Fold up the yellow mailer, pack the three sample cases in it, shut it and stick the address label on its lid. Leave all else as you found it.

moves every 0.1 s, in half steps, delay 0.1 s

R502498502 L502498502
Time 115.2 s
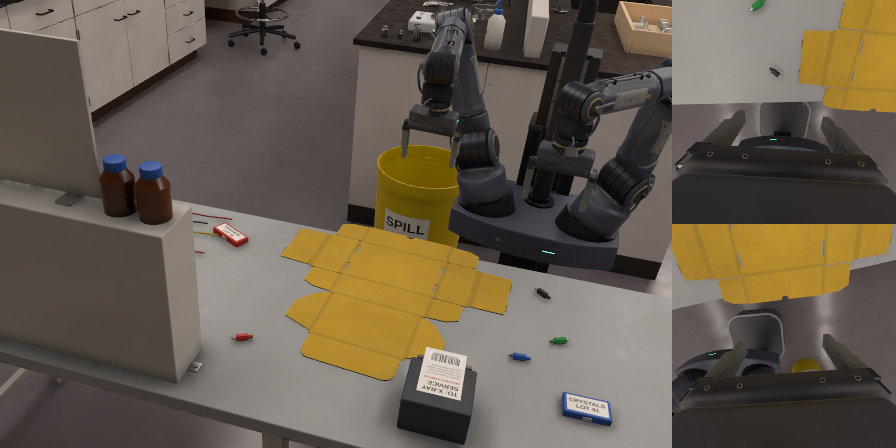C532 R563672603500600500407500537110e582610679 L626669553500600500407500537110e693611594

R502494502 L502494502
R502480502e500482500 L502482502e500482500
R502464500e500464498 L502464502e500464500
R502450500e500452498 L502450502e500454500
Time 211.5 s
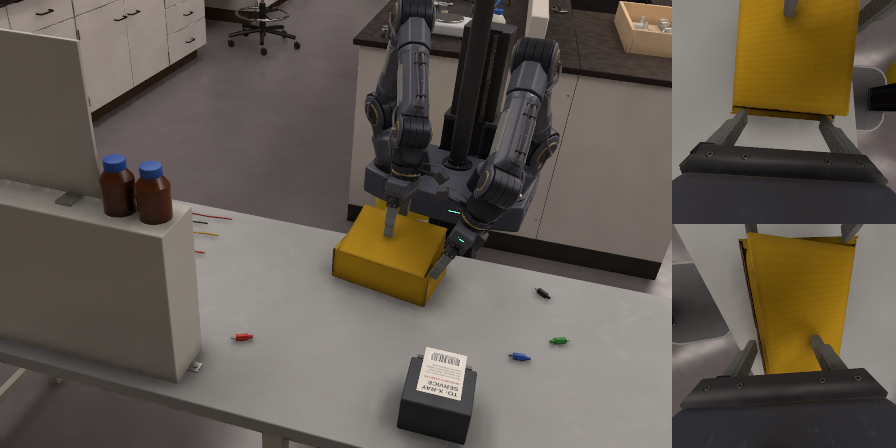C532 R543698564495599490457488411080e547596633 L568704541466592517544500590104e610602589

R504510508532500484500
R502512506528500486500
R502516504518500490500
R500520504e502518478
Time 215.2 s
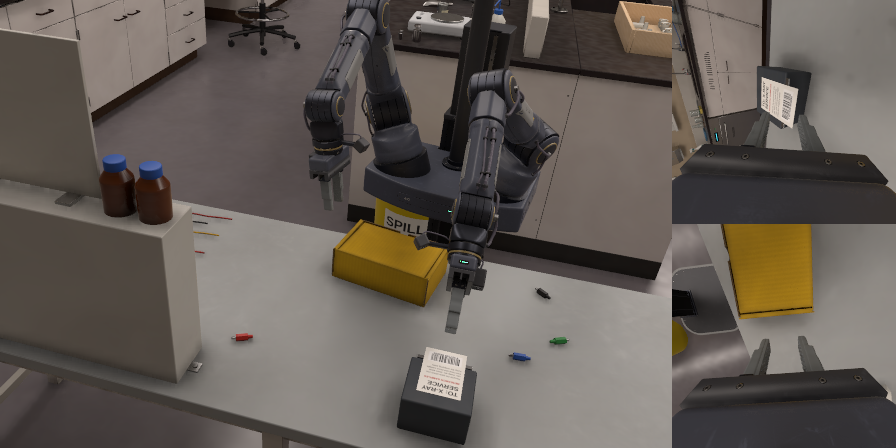C532 R507686568514599490455497411040e522595642 L561697472480564426517576562040e590621582

L492534468
L496520480
hold
hold
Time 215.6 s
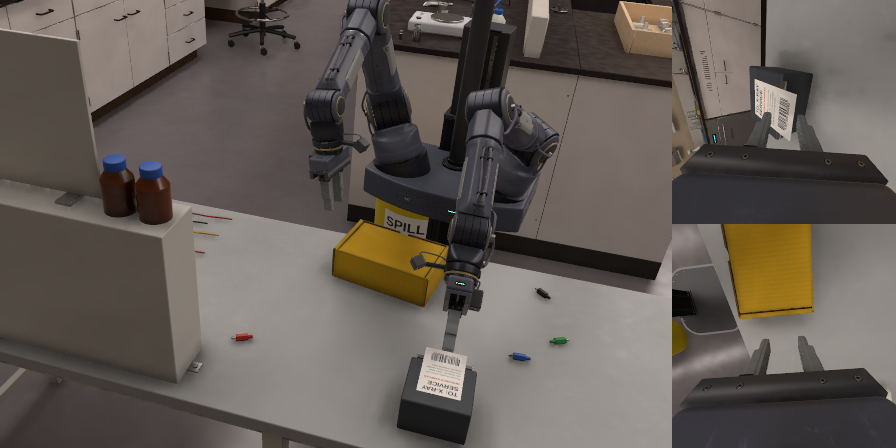C532 R507686568514599490455497411040e522595642 L560702467480564426517576562036e589627578

L500496502500500500464
L500498502
hold
hold
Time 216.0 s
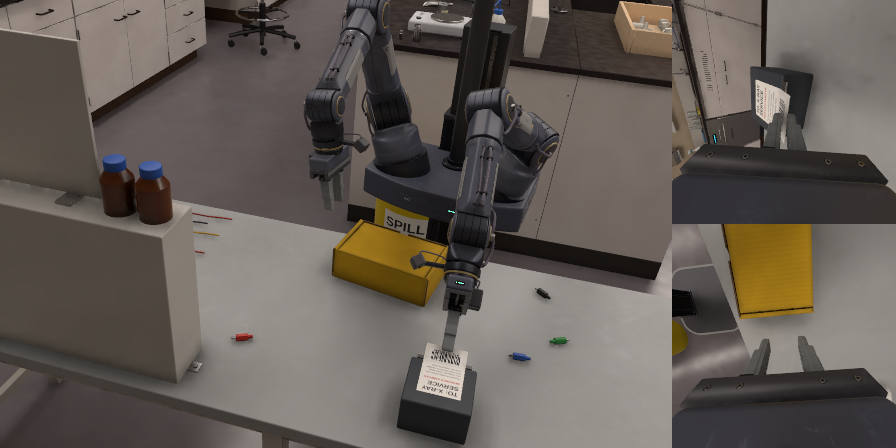C532 R507686568514599490455497411040e522595642 L560701467480564426517577561003e589626578

hold
L504514508504500500500
hold
hold
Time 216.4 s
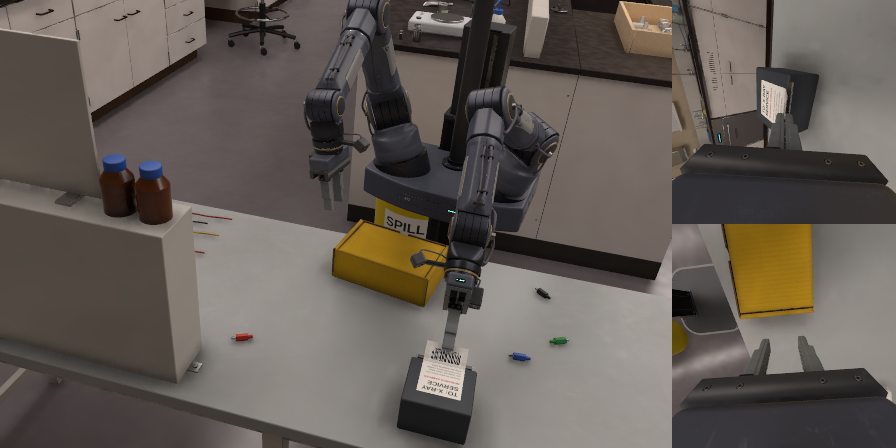C532 R507686568514599490455497411040e522595642 L560700466479562424516579560000e589626578

hold
hold
Le510502492
hold
Le516500488
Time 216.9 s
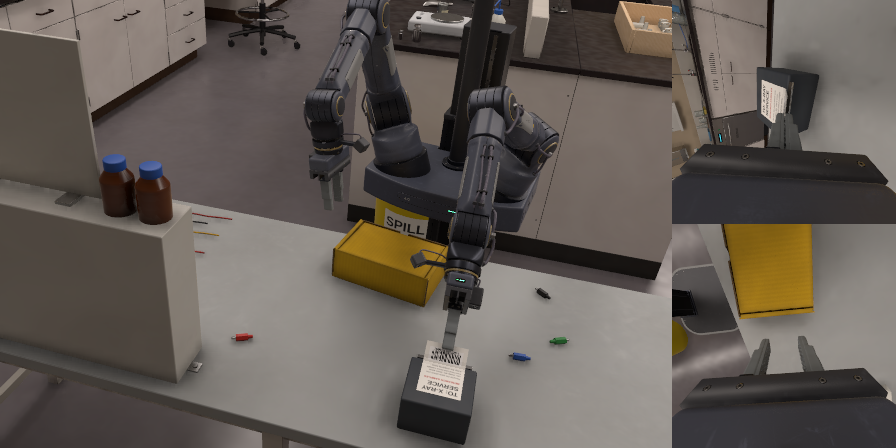C532 R507686568514599490455497411040e522595642 L560700466479561424516579559000e590626578

hold
L504512508e516500488
L504504508e514496492
L504494508
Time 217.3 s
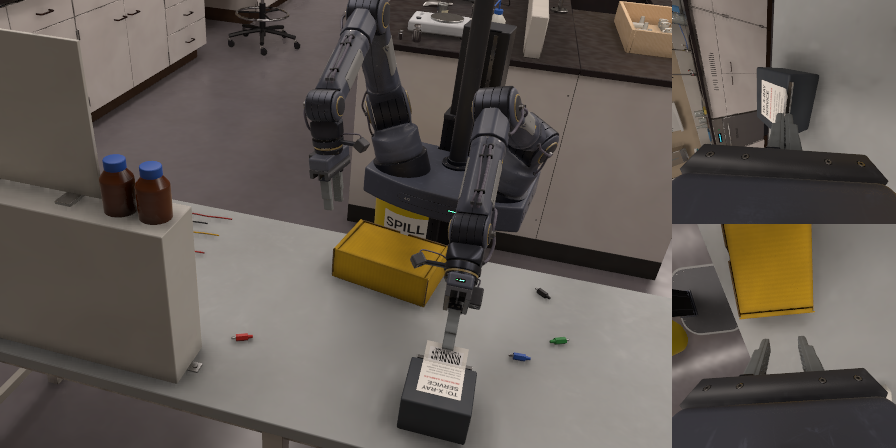C532 R507686568514599490455497411040e522595642 L560700466479562424517579560000e593625576

L502482506
L502466502
L498452494
L498450490
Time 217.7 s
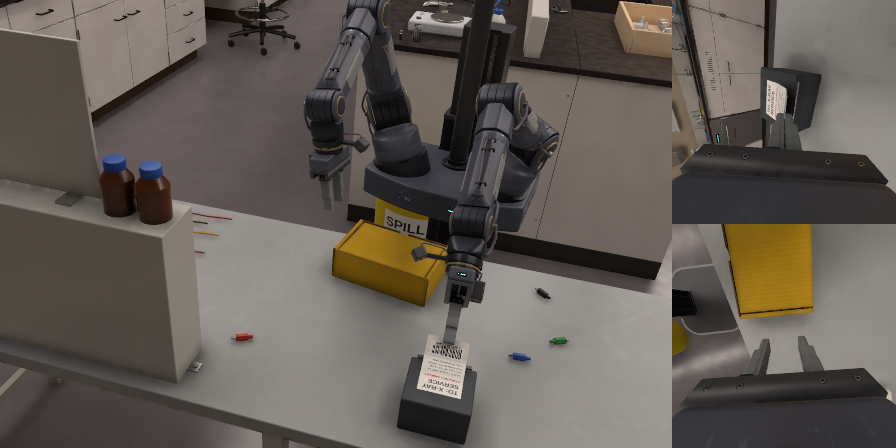C532 R507685568514599490455497411040e522594642 L559694466480564426517577562000e594622577

L498446486
L498440486
L498436490
L498432512500502500500
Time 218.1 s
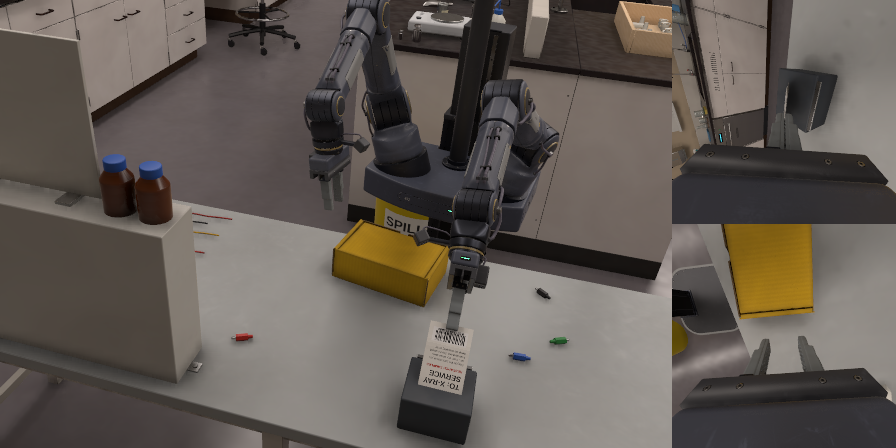C532 R507686568514599490455497411040e522594642 L559682463480564426517577562000e597620577

L493432556500504500500
L487446600500506500500
L481466632500506500500
L479490642500508500500
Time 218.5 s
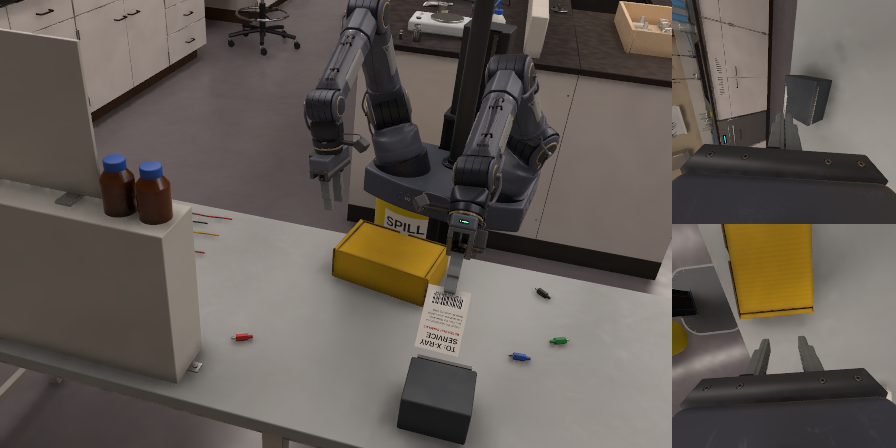C532 R507686568514599490455497411040e522594642 L556672480477564427519577561000e598606591

L475500644500508500500
L475502644500508500500
L475502646500508498500
L477502646500508498500
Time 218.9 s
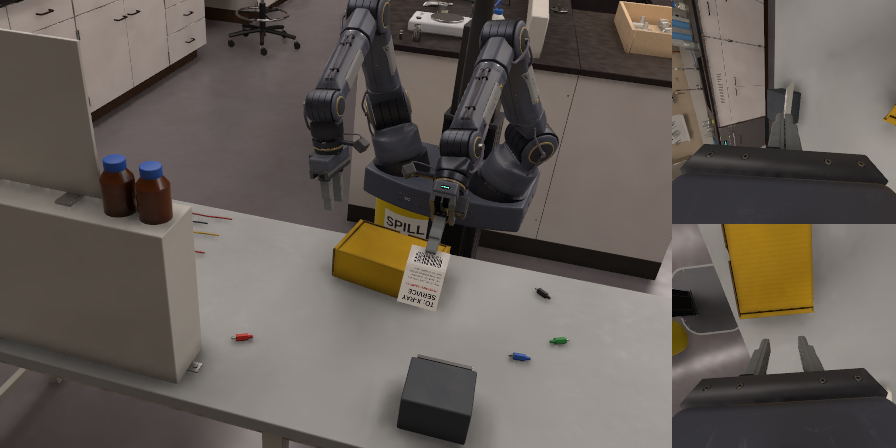C532 R507686568514599490455497411040e522595641 L552672506473564428522577560000e597597608

L475502646500508500500
L475500646502510500500
L475500646502510500500
L477504638500508500500
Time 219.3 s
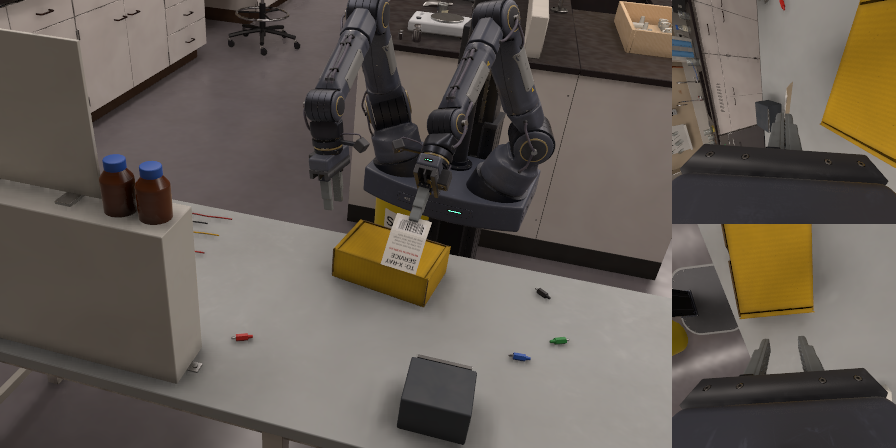C532 R507686568514599490455497411040e522595641 L546672539468564431527577559000e598591637

L481516616500506500500
L487526588
L494530546500502500500
L500526516
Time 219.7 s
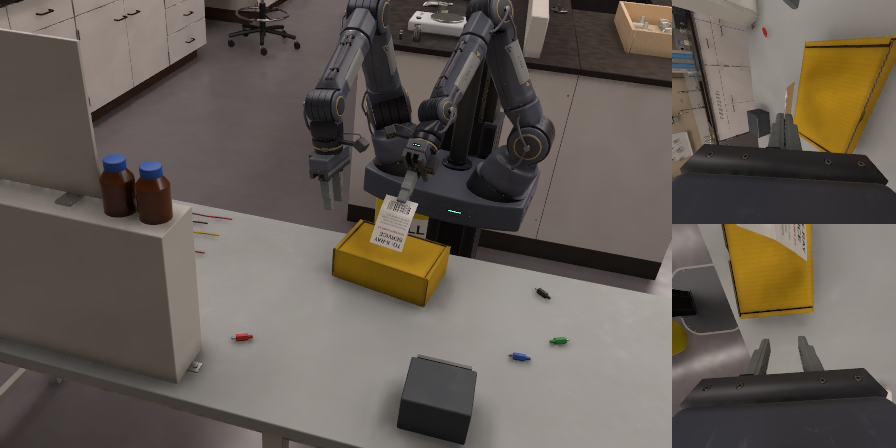C532 R507686568514599490455497411040e522595641 L543676557466564431528577557000e596594653

L502514500
hold
hold
L502498502
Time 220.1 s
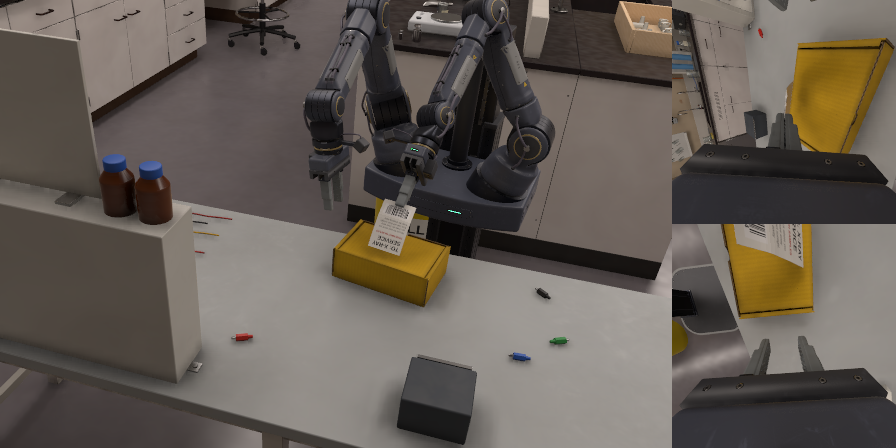C532 R507686568514599490455497411040e522595641 L543678557466564431528577558000e595595652

hold
hold
L502496500
hold
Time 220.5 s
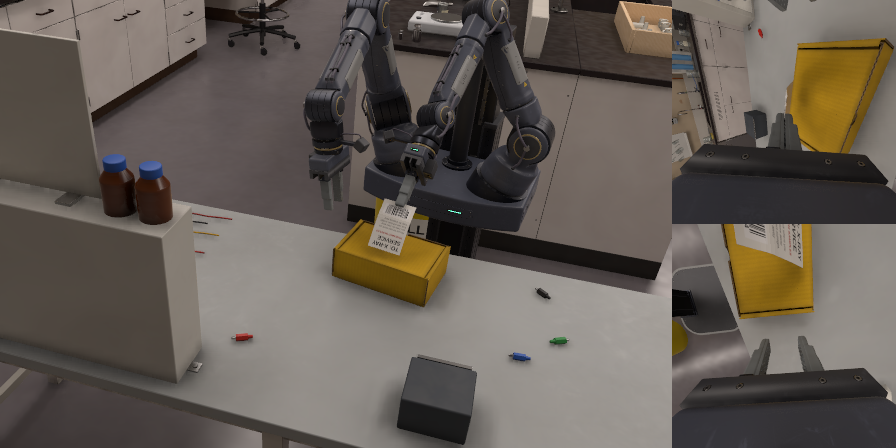C532 R507686568514599490455497411040e522595641 L543678557466564431528577557000e595595652

hold
hold
R506508494 L502518500
R508518486 L504536500
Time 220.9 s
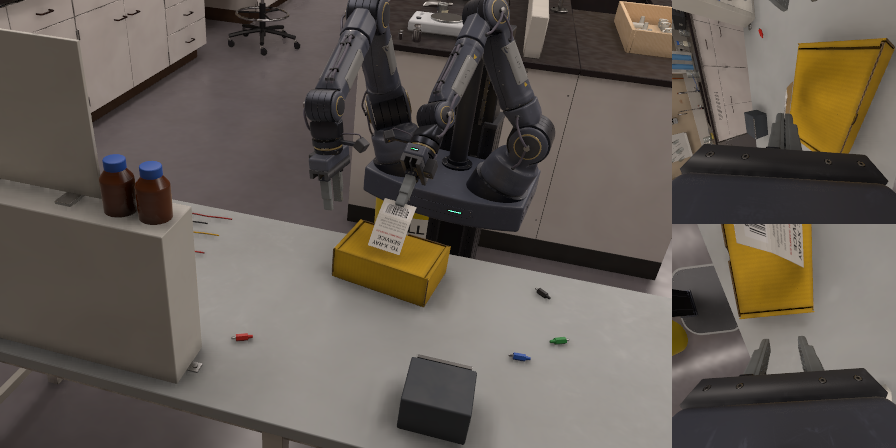C532 R507686568514599490455497411040e522595641 L543679557466564431528577557000e595595652

R508524482 L506546504500500498500
R508522482498500500500 L508544512
R510520482 L512542520
R510520482 L514542524
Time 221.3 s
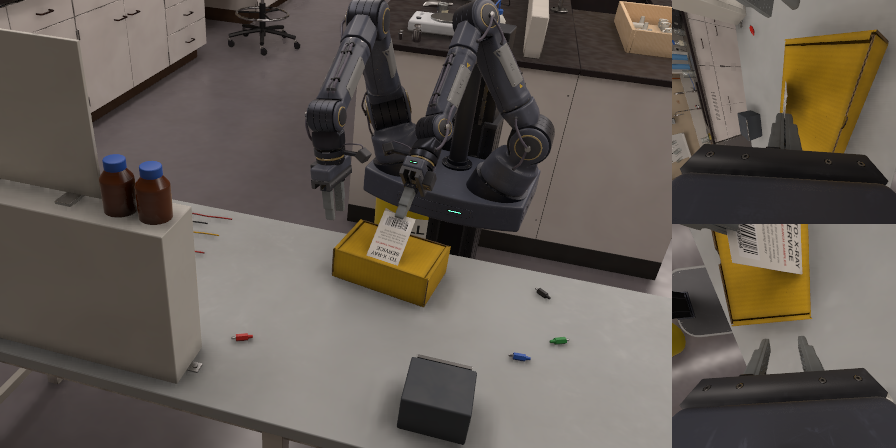C532 R509691564514598489455497411040e522597636 L544688559466564431529577557000e589599652

R510522482 L512542524
R514522482 L510538520e482516500
R532520478 L508532514e484512496
R556518471 L508526508e486510496
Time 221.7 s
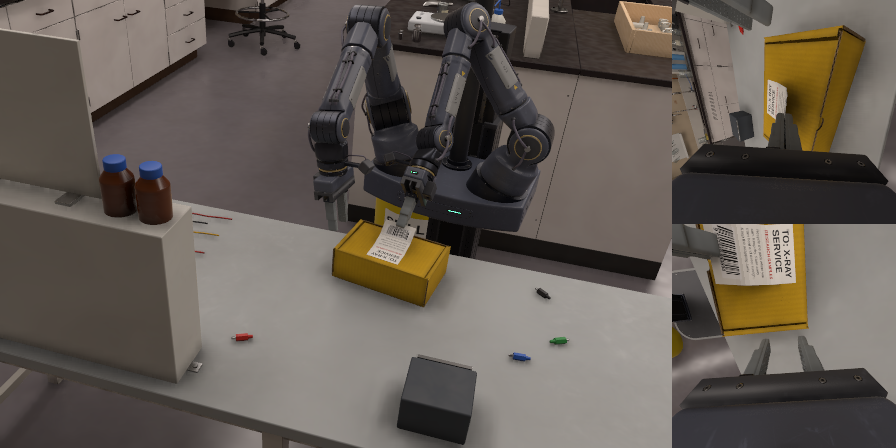C532 R512696560514598489455497411040e524600632 L546697563466564431529577557000e585602654

R580516463 L506516506e488508498
R592512459 L504508504e494504498
R596510459 Le496502498
R590512467 L502502502
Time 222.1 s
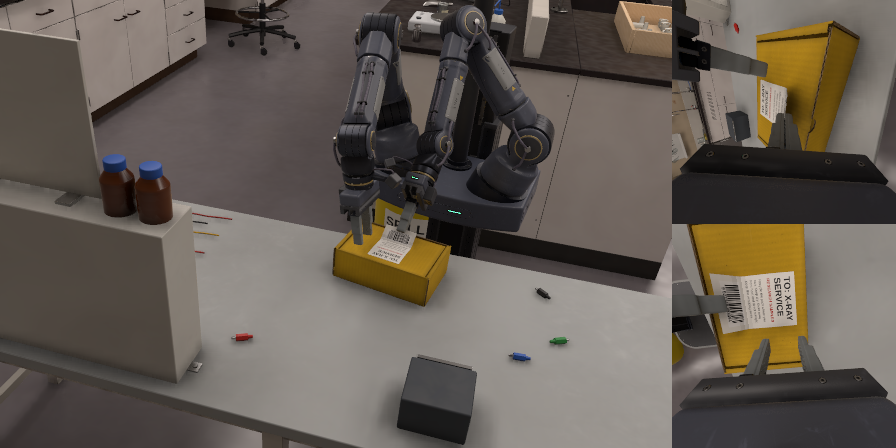C532 R527699552514598489455497411040e530602627 L546699563466564431529577557000e583603654

R570514485 L502500502
R546516502
R522516508
R508516506
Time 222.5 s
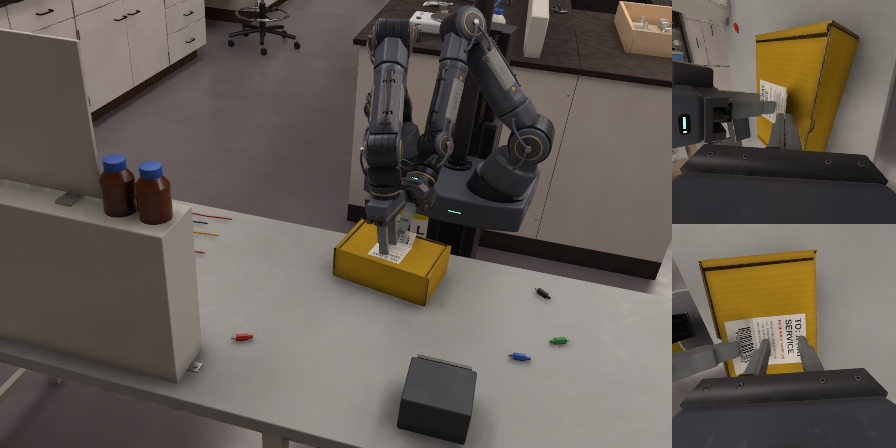C532 R540702550514598489455496411040e537604623 L546699563466564431529577557000e583604654

R502510504
Le508490482
hold
Le514484474
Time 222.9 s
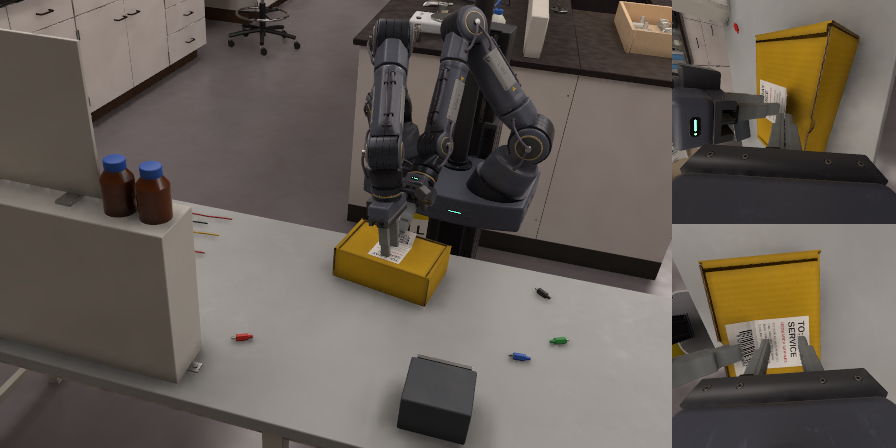C532 R540703550514598489455497411039e537604623 L546699563466564431529577557000e584602652

Re506502496
L502498502500502500514e514484470
L500496498e514486474
L498490494e512490484
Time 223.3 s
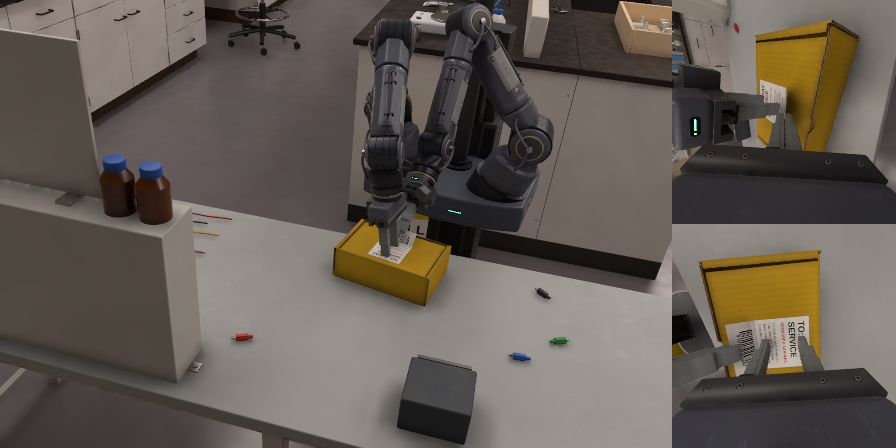C532 R540703550514598489455497411040e538604623 L547699563466564431529577557000e585600649

L496488494e506494494
hold
L502496504
L506498512
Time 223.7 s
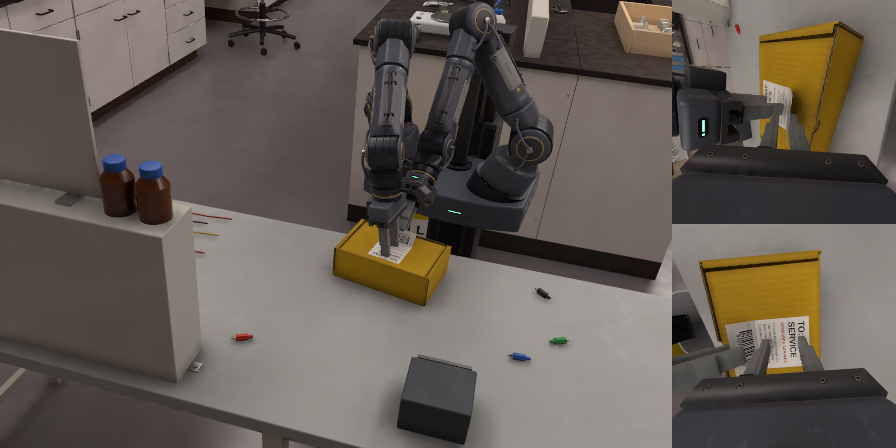C532 R540703550514598489455497411040e538604623 L546698562466564431529577557014e587599647

L510498520
L514496524
L516498530
L520500538
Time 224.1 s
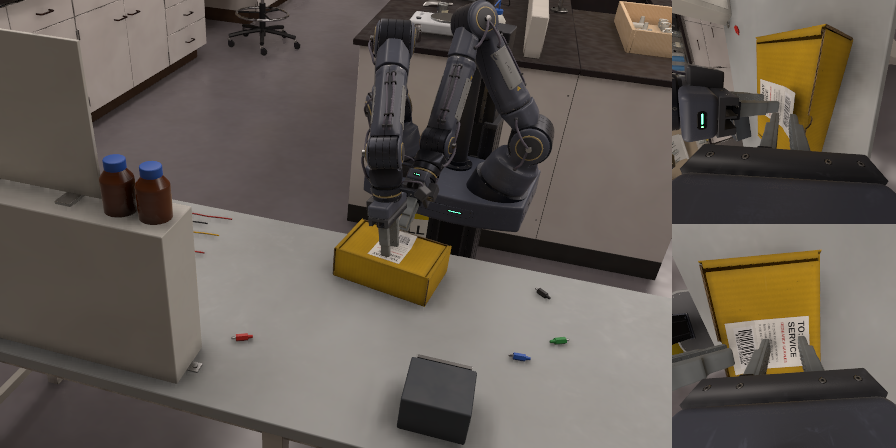C532 R540703550514598489455497411040e538604623 L548698567465564431529577557014e589598651

L516500530
L510500516
hold
hold
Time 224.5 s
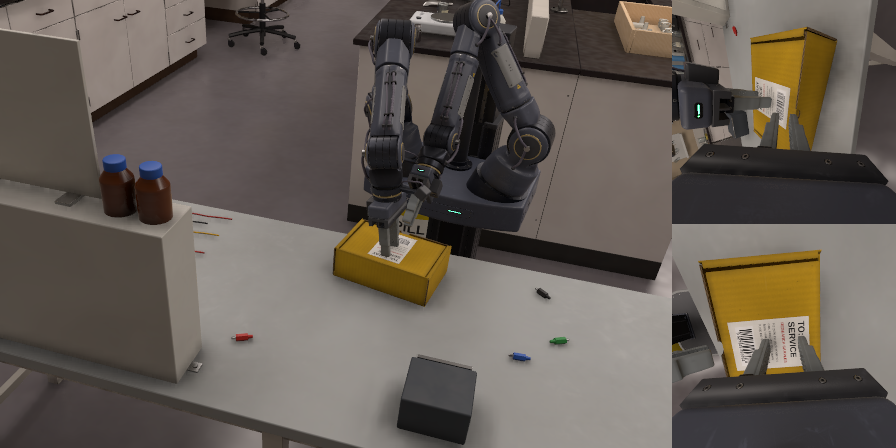C532 R540703550514598489455497411040e538604623 L550698571465564431529577557014e591598655

R502494506500500500507 L540470502502500500500e550470492
R504486512 L578444501506500498540e602444489
R514486522 L602442485518502496540e630434463
R518496532 L600458467530504492540
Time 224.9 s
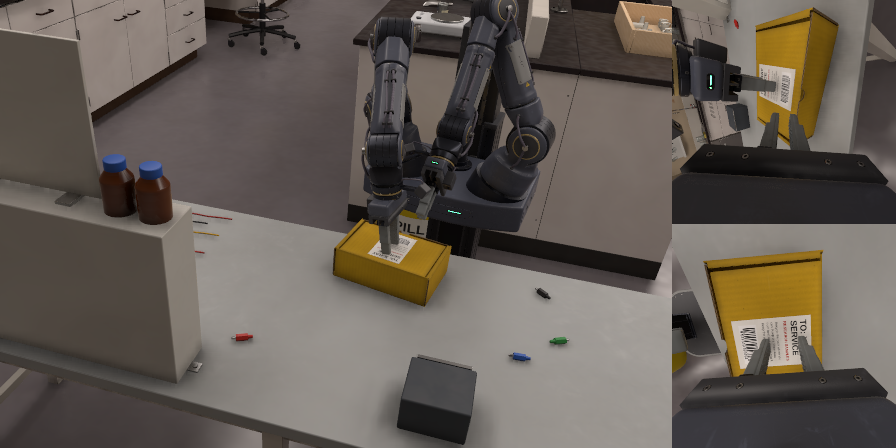C532 R541702551514598489455497411042e538603624 L560691571466567434530575559014e601592654

R512512524 L602470449542504490540
R504518510 L597476445546506488540
R500514502 L599476441548506488540e559488427
R500506502 L599474441546506488536e533496428
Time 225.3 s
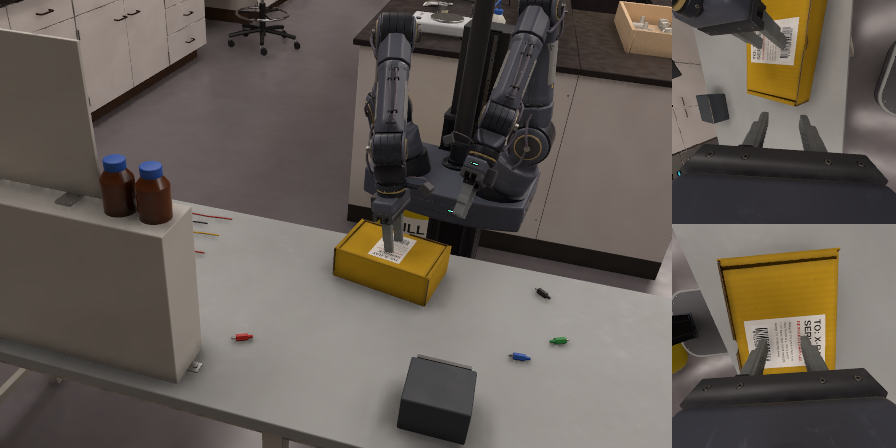C532 R543703555514598489455497411047e538601626 L583684559469587462538548579058e627583636

R502496506 L592476447542506488500
R506486512 L578478459536504490500
R510486520 L554484474526502492500
R512494526 L528490488516502496500
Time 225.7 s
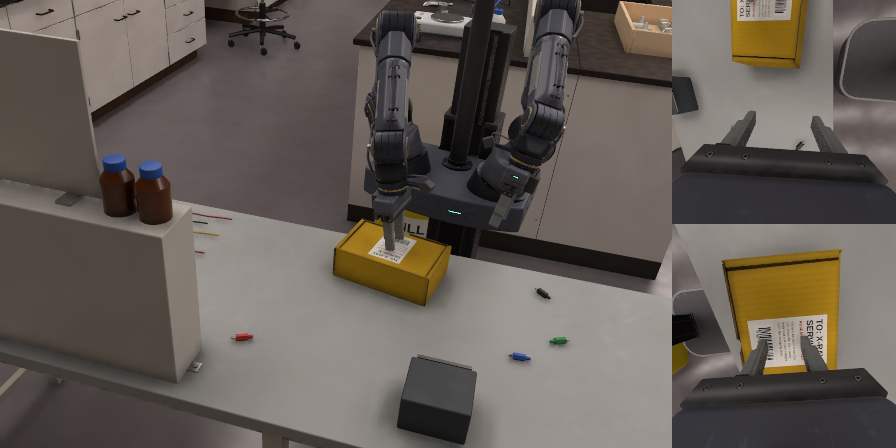C532 R544702557514598489455497411047e539600628 L599680549474596486543524587080e629584624

R508510520 L512496496
R504518510
R500516504
R500502502
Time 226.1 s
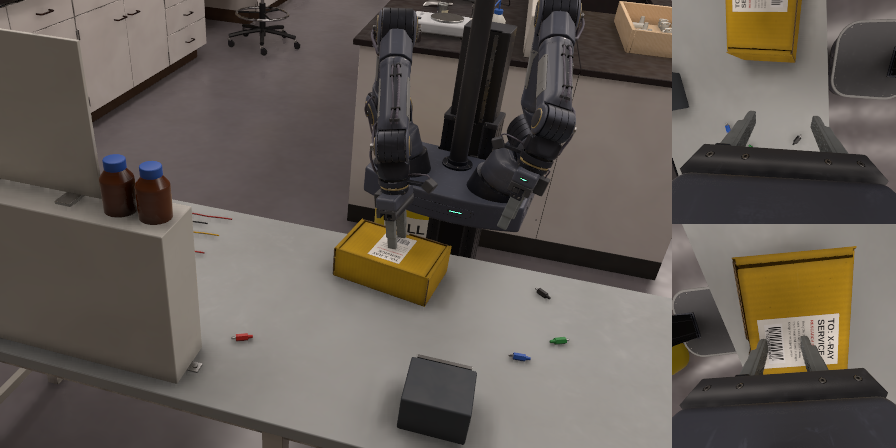C532 R545703559514598489455497411047e539599629 L601680548475596490544521587080e628584622

R500480502
R496454506500500500533
R474432526496500502500
R450428548494500504500e479460572
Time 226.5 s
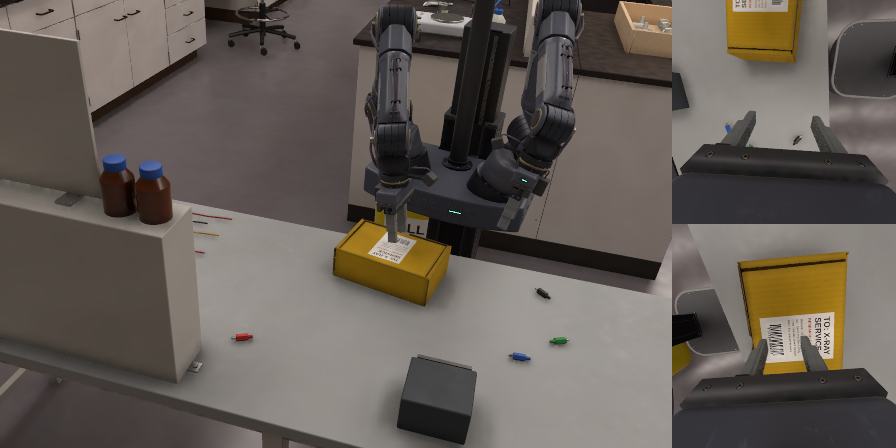C532 R543696561514598489455496411047e537596634 L601680548475596490544521587080e628584622

R429446567492500504500e469460582
R419464577492500504500e461466586
R411474583490500504500e455472590
R411474581490500504500
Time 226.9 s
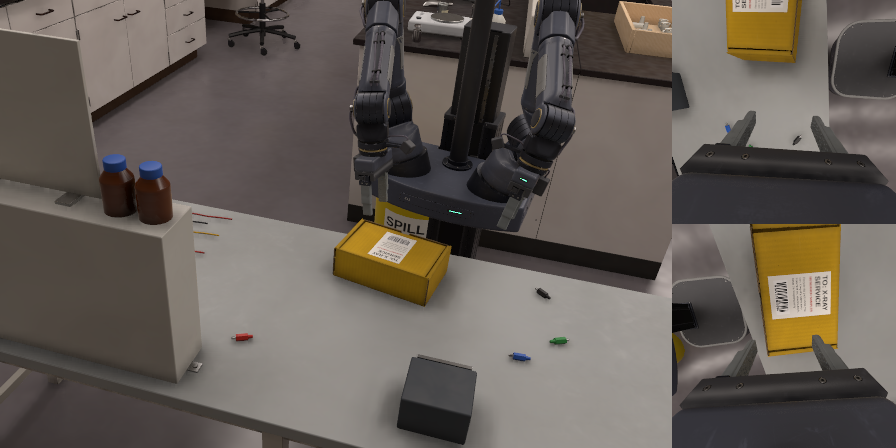C532 R527687576511598482455489411080e530588653 L601680548475596490544521587080e628584622

R413474581492500506500
R413474581492500506500 L500498502
R423478573492500504500
R431480563494500504500
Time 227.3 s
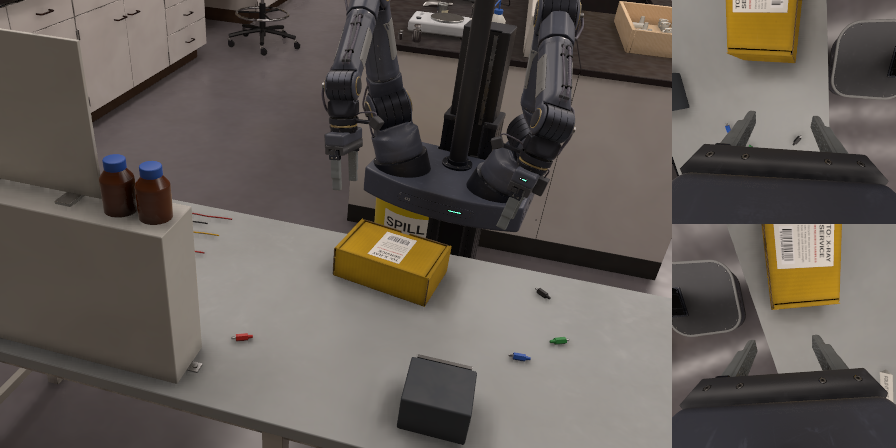C532 R509682592508597475456481412080e522586672 L601680549475596490544521587080e628584622

R456486544496500504500
R474492526
R490496510
hold
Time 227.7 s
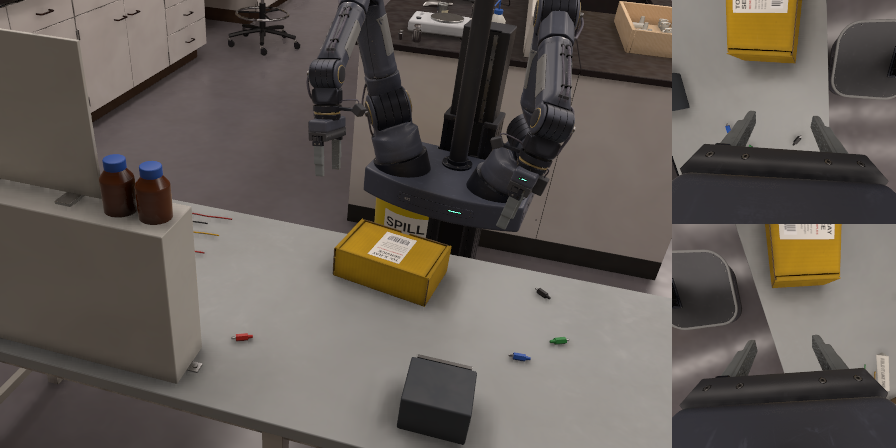C532 R502680598506596474456479413080e520587679 L601680549475596490544521587080e628584622

R502498502
hold
hold
hold
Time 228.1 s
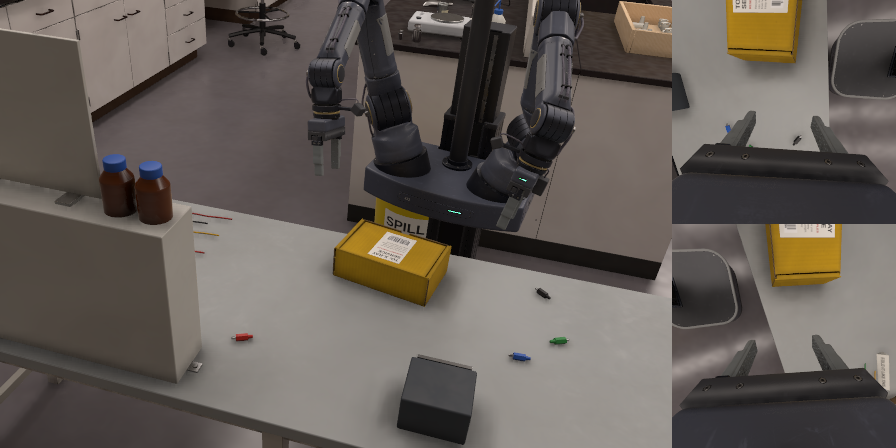C532 R502680598506596474456479413080e520587680 L601680549475596489544521587080e628584622

hold
hold
hold
hold
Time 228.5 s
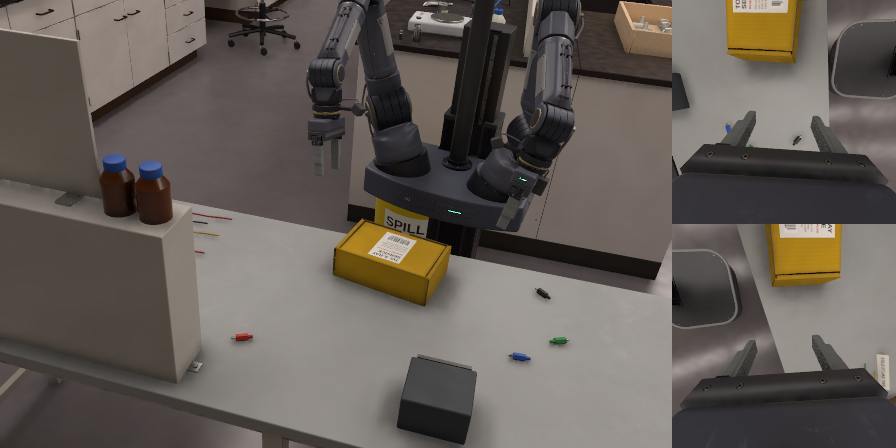C532 R503680598506596474456479413080e520587680 L601680549475596489544521587080e628584622

hold
hold
hold
hold
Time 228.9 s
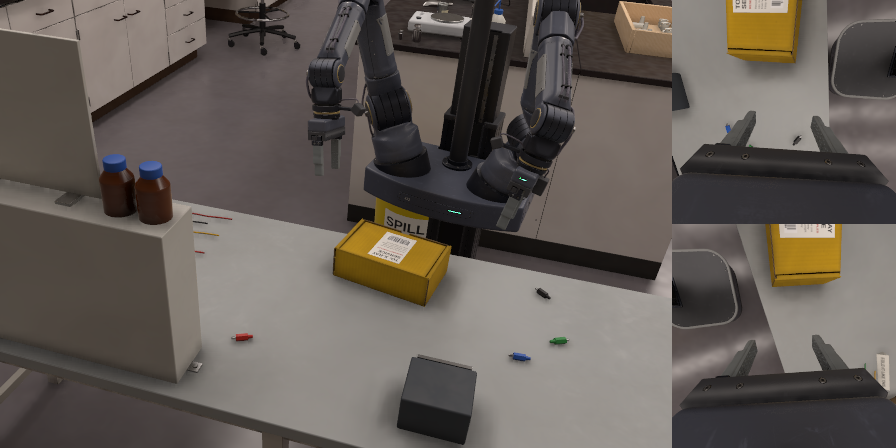C532 R503680598506596474456479413080e520587680 L601680549475596489544521587080e628584622

done
